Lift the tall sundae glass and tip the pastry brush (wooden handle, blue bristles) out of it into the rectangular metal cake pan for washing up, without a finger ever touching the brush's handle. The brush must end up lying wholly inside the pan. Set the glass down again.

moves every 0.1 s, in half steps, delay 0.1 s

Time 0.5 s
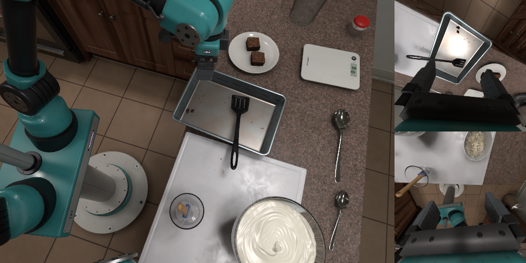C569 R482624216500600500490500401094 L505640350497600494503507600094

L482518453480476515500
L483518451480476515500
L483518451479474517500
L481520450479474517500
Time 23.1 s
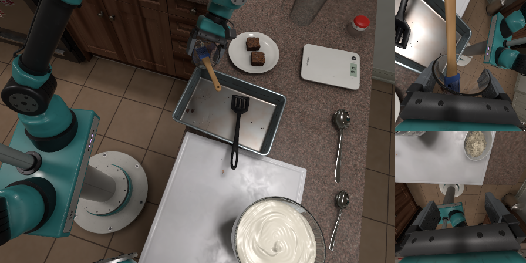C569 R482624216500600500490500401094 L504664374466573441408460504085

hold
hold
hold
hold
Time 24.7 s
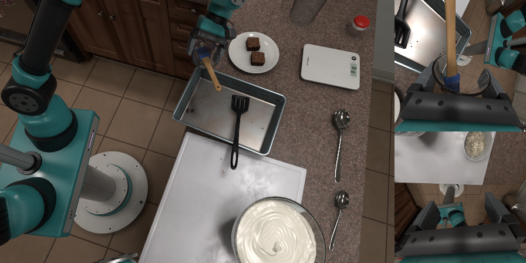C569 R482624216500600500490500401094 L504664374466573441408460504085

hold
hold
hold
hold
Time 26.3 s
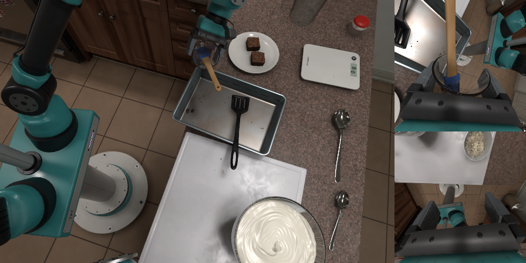C569 R482624216500600500490500401094 L504664374466573441408460504085

hold
hold
hold
hold
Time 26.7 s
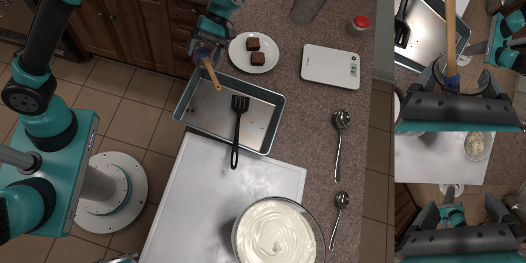C569 R482624216500600500490500401094 L504664374466573441408460504085

hold
hold
hold
hold
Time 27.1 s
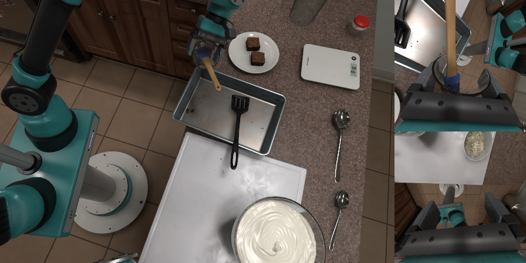C569 R482624216500600500490500401094 L504664374466573441408460504085

hold
hold
hold
hold
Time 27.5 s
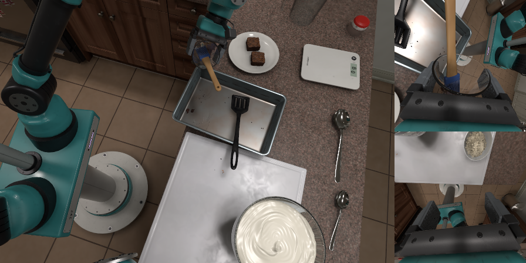C569 R482624216500600500490500401094 L504664374466573441408460504085

hold
hold
hold
hold
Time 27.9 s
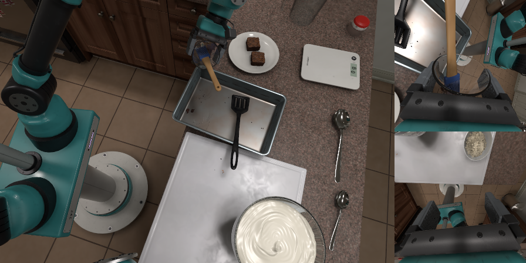C569 R482624216500600500490500401094 L504664374466573441408460504085

hold
hold
hold
hold
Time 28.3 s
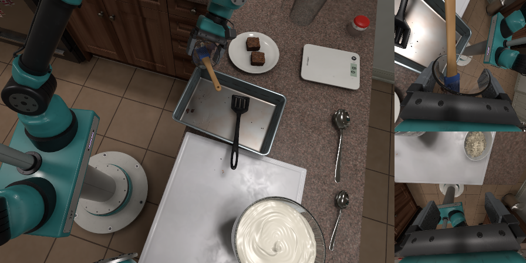C569 R482624216500600500490500401094 L504664374466573441408460504085

hold
hold
hold
hold
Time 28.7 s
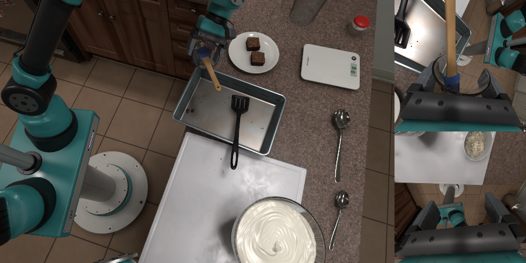C569 R482624216500600500490500401094 L504664374466573441408460504085

hold
hold
hold
hold
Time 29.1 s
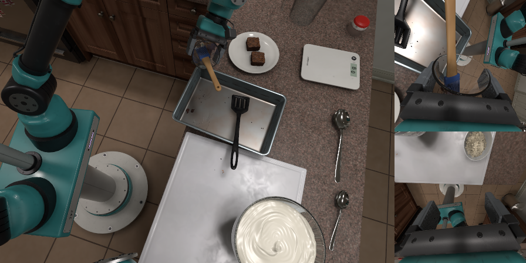C569 R482624216500600500490500401094 L504664374466573441408460504085

hold
hold
hold
hold
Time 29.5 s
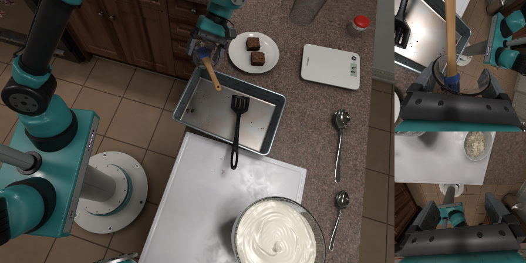C569 R482624216500600500490500401094 L504664374466573441408460504085

hold
hold
L498490479
L495480455498498499500
L493472427494494498500
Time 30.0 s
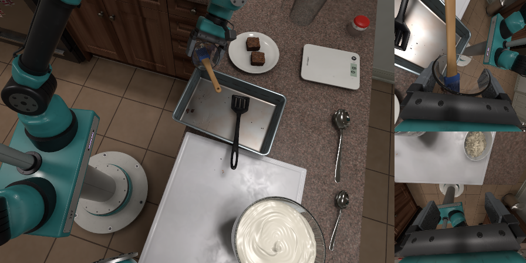C569 R482624216500600500490500401094 L504662369467573440408461503085

L491470408488490499500
L490472395486486500500
L489476390482484497500
L490480388476480496500
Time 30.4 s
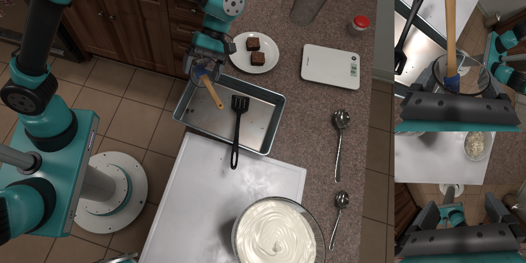C569 R482624216500600500490500401094 L502658350473567431408462499085

L491482391475478494500
L491486391474478492500
L492488389474476489500
L492492392473476486500
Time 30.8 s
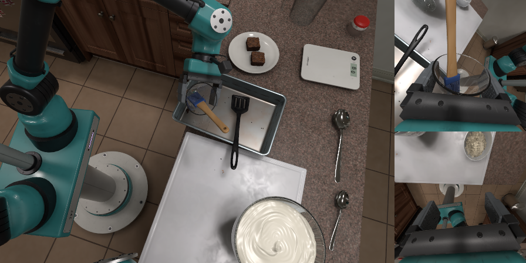C569 R482624216500600500490500401094 L500654323491552415406467490085

L492496397474476484500
L494498401474478484500
L494500401475478483500
L494504403477478481500
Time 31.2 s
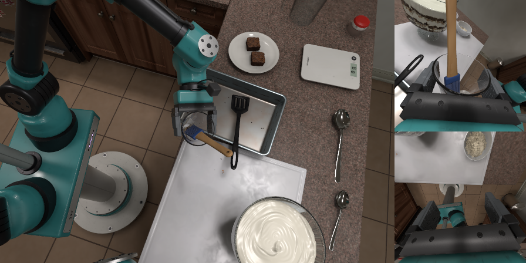C569 R482624216500600500490500401094 L499654303508536407405475482085

L493506402478478480500
L493508402476478478500
L492512404479480478500
L491520401480480479500
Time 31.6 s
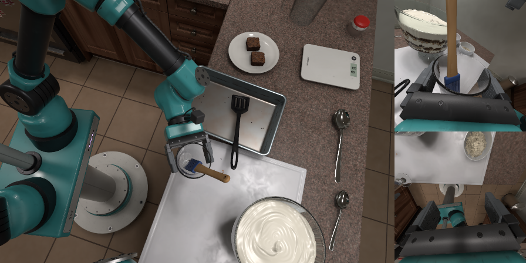C569 R482624216500600500490500401094 L497656278530515406406487468085

L491528401482482480500
L491540411489488485500
L493548427496494492500
L495548448
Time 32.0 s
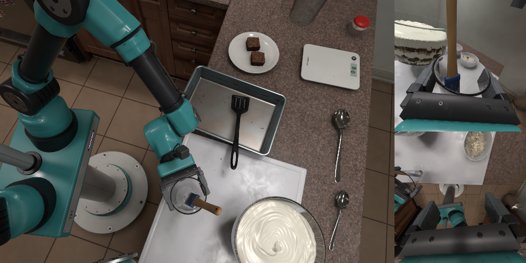C569 R482624216500600500490500401094 L495663261539503408408494460085

L496542471498498499500
L499530487
L499520494
L500510500
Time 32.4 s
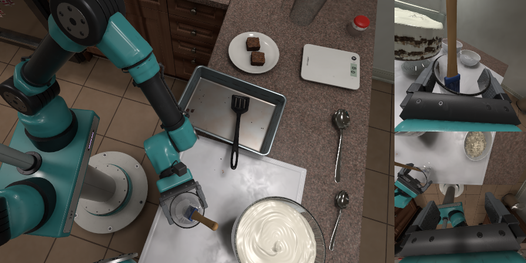C569 R482624216500600500490500401094 L495671254541502409409494459085

hold
hold
hold
hold
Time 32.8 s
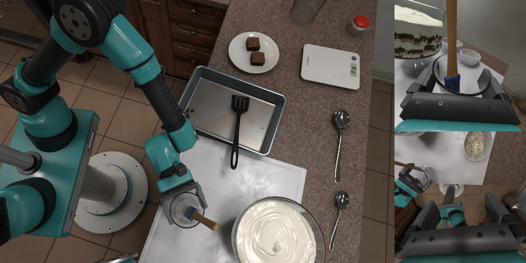C569 R482624216500600500490500401094 L495672255541502409409494459085

L500500500500500500510
hold
hold
hold
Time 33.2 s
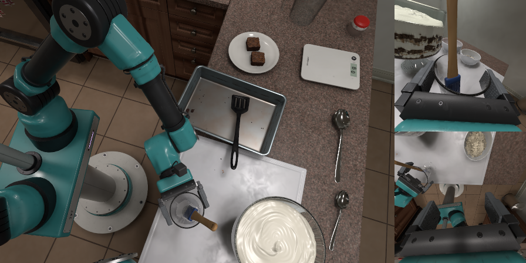C569 R482624216500600500490500401094 L495671255541502409409494459094

L500502500
L500516500503500500500
L501532498506500499500
L501544498507500497500
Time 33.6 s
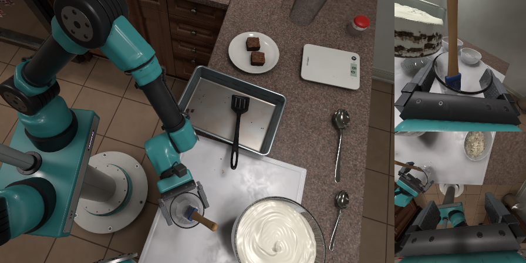C569 R482624216500600500490500401094 L495674254541503409409495459094

L502550501509500497500
L502546501508500499500
L501534498506500499500
L501518498
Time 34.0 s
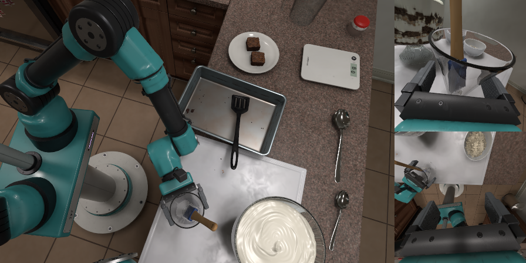C569 R482624216500600500490500401094 L495684254541508409409499459094

L500506500
hold
L500500500
L500500500501500498460
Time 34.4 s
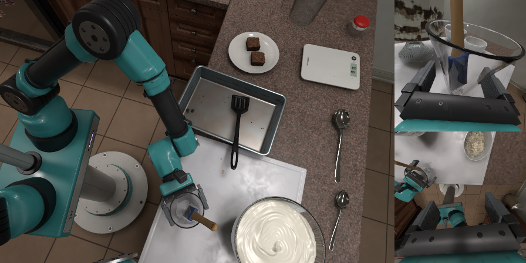C569 R482624216500600500490500401094 L495685254541508409409499459094

L500500500501500498460
L500500500500500500460
L500500500500500500460
L500500500500500500460
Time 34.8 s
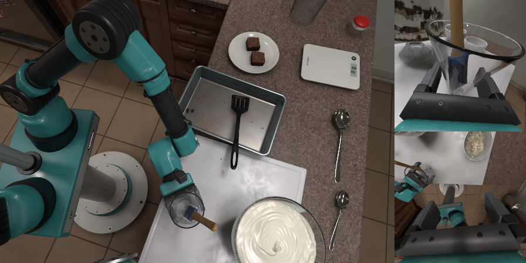C569 R482624216500600500490500401094 L495685254541508409409500459063

L500500500500500500460
L500500500500500500490
L500500500500500500490
L500500500500500500490
hold
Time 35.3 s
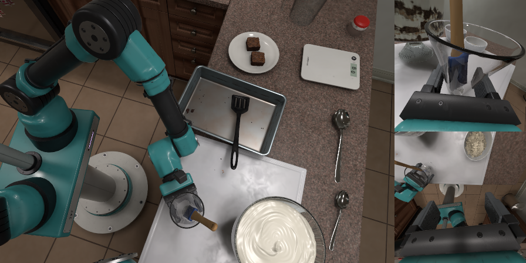C569 R482624216500600500490500401094 L495685254541508409409500459059

hold
hold
hold
L500484500
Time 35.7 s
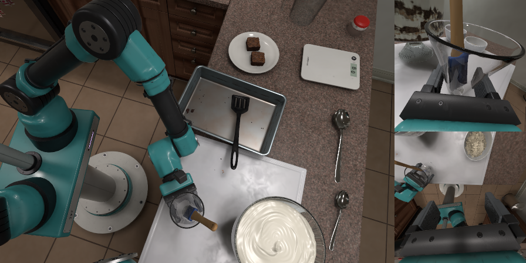C569 R482624216500600500490500401094 L495685254541508409409500459059

L500466503
L500442510500504500500
L502424518500510500500
L500414534500518500500
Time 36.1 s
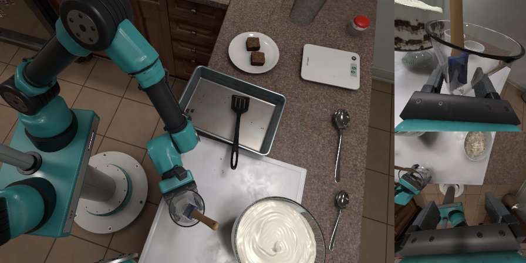C569 R482624216500600500490500401094 L495674256537509408407500462059

L502414550500524500500
L505422569500530500500
L504434581500534500500
L506450589500534500500
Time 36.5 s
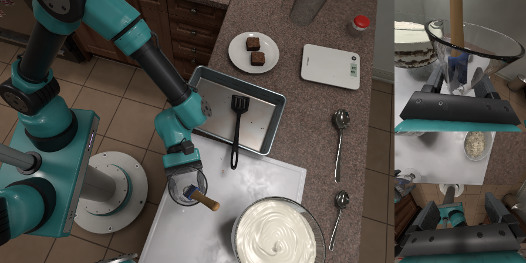C569 R482624216500600500490500401094 L495659268520509402402500480059

L507460595500534500500
L508468601499530502500
L507476602499526502500
L508484603502524501500
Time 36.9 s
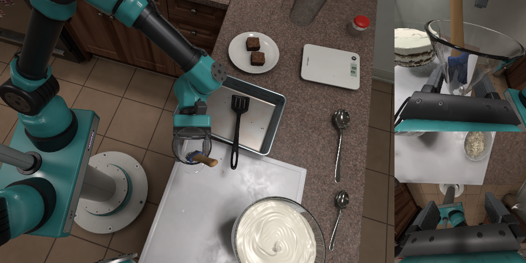C569 R482624216500600500490500401094 L497650293495509401400500505059

L508490603506522502500
L510496605514518505500
L510502605520514509500
L509506602529510511500
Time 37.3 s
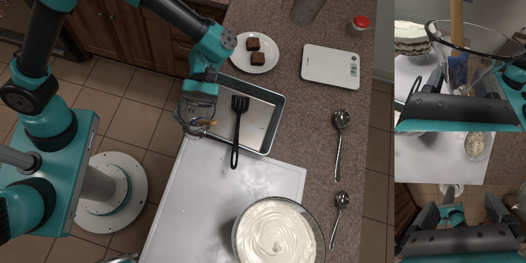C569 R482624216500600500490500401094 L498649316481519404402494519059

L510510597534506511500
L510514595534504511500
L511518596534502511500
L510520597535502510500
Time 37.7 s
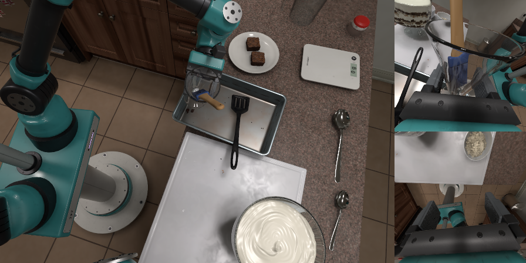C569 R482624216500600500490500401094 L500652334476538411403483519059

L510522595535502510500
L510526595535500512500
L510530595535500512500
L509532592535502510500
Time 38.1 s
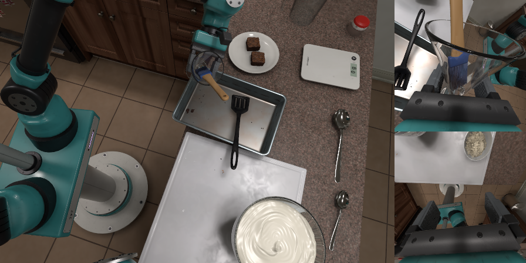C569 R482624216500600500490500401094 L502657355472558423405470512059

L508532586532502510500
L506528568528500509500
L505524552523500506500
L502514528512502504500
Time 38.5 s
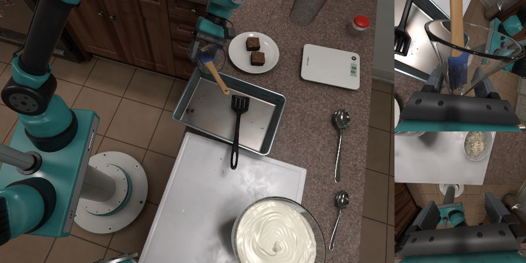C569 R482624216500600500490500401094 L504663373467573440408462504059

hold
L500502500502500501500
hold
hold
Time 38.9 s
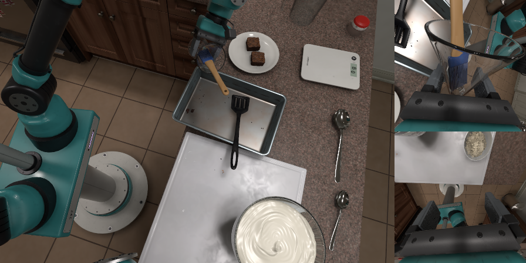C569 R482624216500600500490500401094 L504665375466574441408460503059

L500498500
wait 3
L501506498508500503500
L501514496518498505500
L502522490528496509500
L504526488532496510500
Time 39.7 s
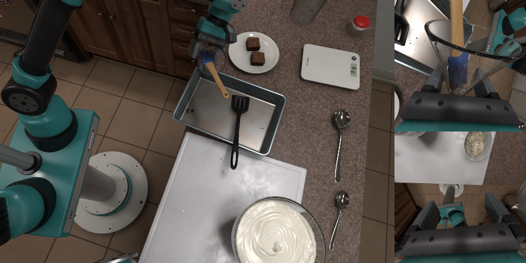C569 R482624216500600500490500401094 L504667374464578448410457499059

L503532485534494511500
L501536484534492511500
L504540481534492511500
L505540479531494512500
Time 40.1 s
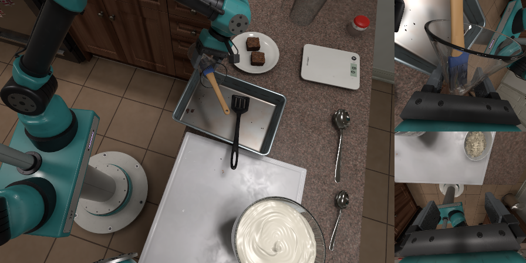C569 R482624216500600500490500401094 L505675370459585467414452482059

L508532479531496512500
L507522480531498512500
L508514479531500512500
L509510480531500512500
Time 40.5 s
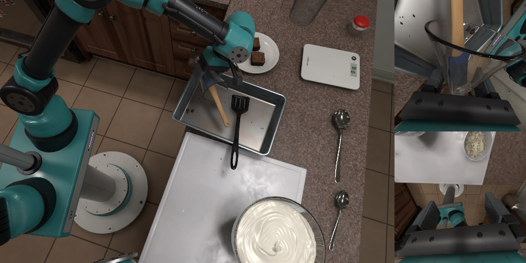C569 R482624216500600500490500401094 L506681366452586486420450468059

L508504481531500512500
L505498486531500512500
L504494488528500512500
L503490492530500513500
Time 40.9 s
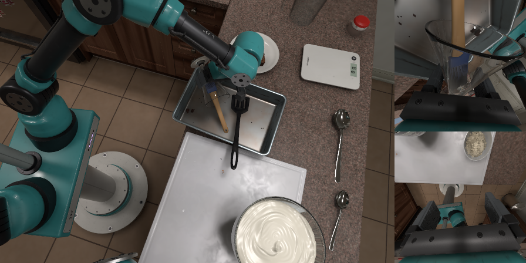C569 R482624216500600500490500401094 L508682362444583506424452456059

L500486500531500512500
L496486512528502512500
L489488529522502510500
L482488543517500507500
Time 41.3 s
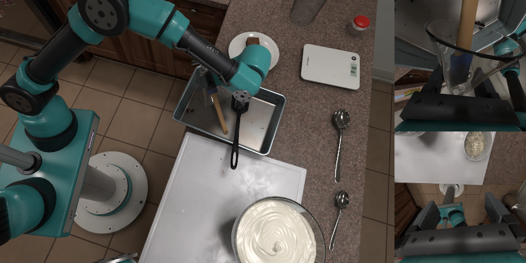C569 R482624216500600500490500401094 L508680363437575522428455447059

L477488554512500504500
L478488556508500503500
L478484556505500503500
L478478556503500502500
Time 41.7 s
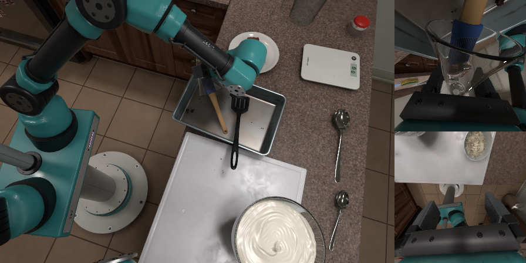C569 R482624216500600500490500401094 L502677375434570529430458443059

L477478557504500501500
L477478557
L481482552502500501500
L485488539
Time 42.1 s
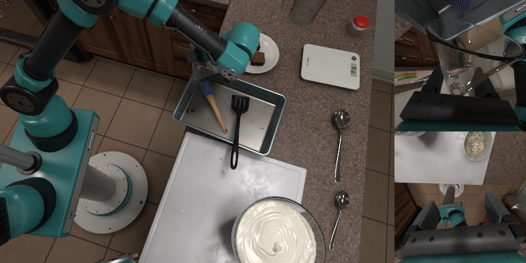C569 R482624216500600500490500401094 L497673388434568530430459441059

L492494521
hold
hold
L500498500
